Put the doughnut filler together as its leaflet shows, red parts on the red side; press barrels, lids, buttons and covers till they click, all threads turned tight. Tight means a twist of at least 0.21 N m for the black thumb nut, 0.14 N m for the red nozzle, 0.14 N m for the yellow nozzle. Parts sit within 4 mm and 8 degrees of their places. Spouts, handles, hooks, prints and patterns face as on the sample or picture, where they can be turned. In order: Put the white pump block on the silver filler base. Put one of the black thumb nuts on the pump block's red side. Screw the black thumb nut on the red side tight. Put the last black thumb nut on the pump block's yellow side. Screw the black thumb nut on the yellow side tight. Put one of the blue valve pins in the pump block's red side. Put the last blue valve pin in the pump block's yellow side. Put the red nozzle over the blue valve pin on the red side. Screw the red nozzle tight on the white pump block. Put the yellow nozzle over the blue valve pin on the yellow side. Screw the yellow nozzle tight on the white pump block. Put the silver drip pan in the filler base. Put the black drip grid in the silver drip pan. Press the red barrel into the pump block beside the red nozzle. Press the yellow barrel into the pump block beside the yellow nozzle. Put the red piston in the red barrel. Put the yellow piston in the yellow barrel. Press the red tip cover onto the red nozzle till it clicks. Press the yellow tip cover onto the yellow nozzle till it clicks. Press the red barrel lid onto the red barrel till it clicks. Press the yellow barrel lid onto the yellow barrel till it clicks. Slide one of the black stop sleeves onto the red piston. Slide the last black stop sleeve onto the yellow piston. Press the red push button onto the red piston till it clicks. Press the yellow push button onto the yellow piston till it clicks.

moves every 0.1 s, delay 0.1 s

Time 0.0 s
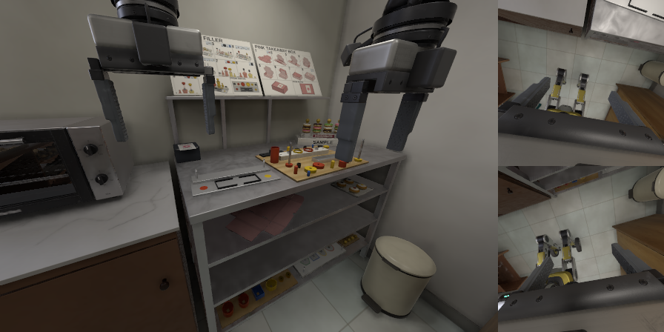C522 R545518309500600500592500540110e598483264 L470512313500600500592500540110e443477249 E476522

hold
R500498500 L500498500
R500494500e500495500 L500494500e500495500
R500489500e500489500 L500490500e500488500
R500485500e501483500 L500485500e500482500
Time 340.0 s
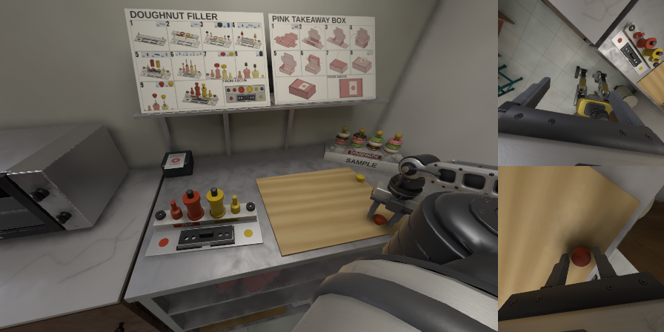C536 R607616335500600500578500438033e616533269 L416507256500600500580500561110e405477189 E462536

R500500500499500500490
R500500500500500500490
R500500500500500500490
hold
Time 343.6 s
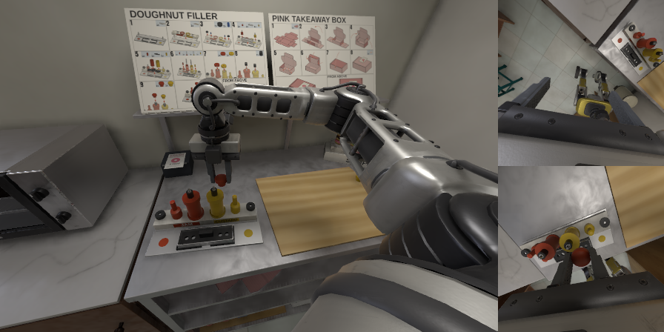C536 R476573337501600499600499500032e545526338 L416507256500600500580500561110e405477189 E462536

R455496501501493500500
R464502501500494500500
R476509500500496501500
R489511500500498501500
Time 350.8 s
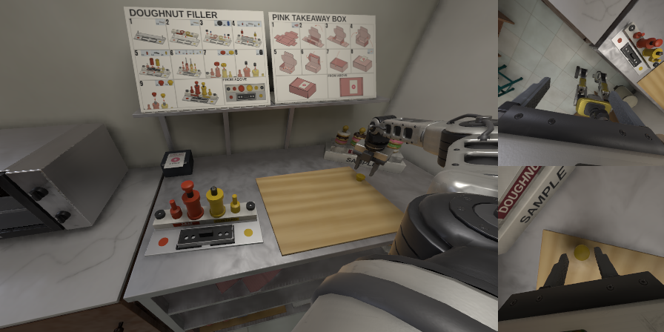C536 R621607388517598512560500420049e598534313 L416506256500600500580500561110e405476189 E462536

hold
hold
R499506500
R499512500
R500516500
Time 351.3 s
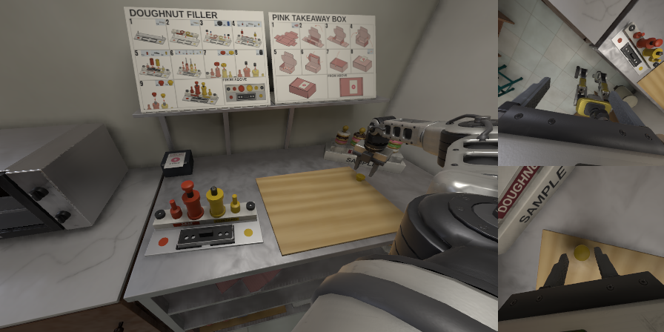C536 R620609388517598512560500420049e598535314 L416506256500600500580500561110e405476189 E462536

R500516500
R500511500
R500506500
R500503499
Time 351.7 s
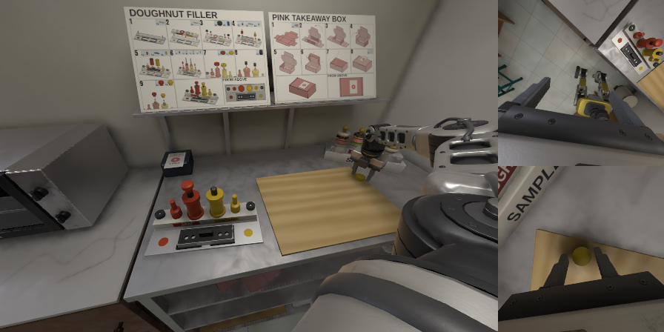C536 R620614388517598512560500420049e596536315 L416506256500600500580500561110e405476189 E462536

hold
hold
R500500500500500500460
R500500500500500500460
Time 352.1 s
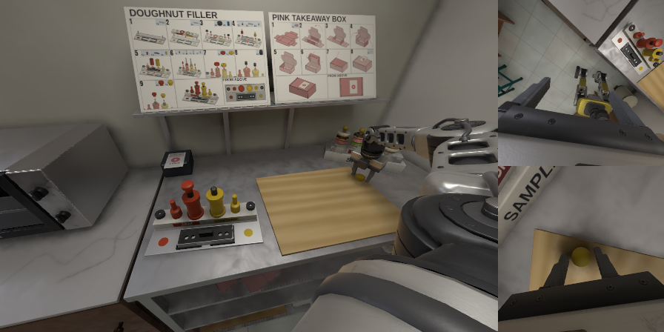C536 R620615388517598512560500420044e596536315 L416506256500600500580500561110e405476189 E462536

R500500500500500500467
hold
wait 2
R494492498
R486484496
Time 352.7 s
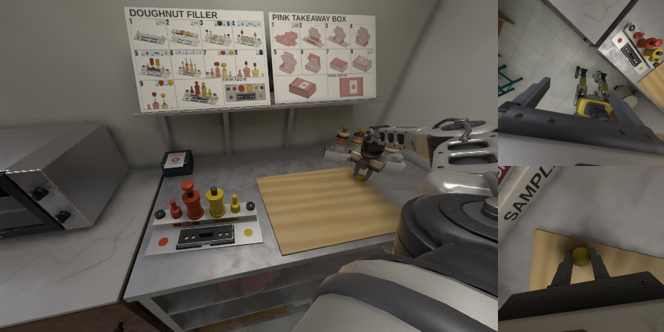C536 R619614388517598512560500420032e597536314 L416506256500600500580500561110e405476189 E462536

R473482491500499500500
R460483486500498500500
R454484484500497500500
R452486484500497501500
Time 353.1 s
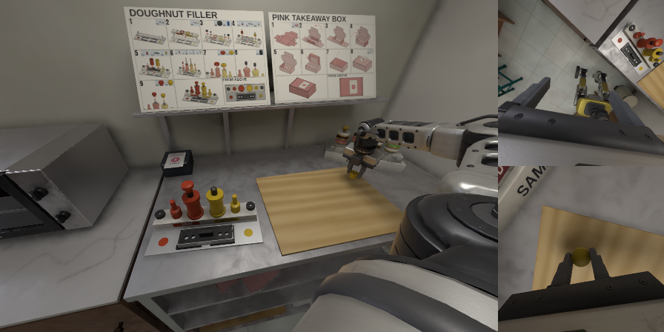C536 R604606383517598513562500422032e603532307 L416506256500600500580500561110e405476189 E462536

R452487483499497501500
R452487483
R452487484500498500500
R451488484500497500500
